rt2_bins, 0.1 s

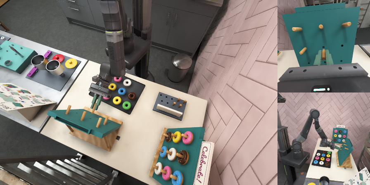R 565 218 195, 90 25 -34, 27 -96 0, 12. Base. Camera 597 552 888, -32 -26 -91, -60 80 -1

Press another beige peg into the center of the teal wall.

0 129 129 128 128 128 128 255 128 128 128
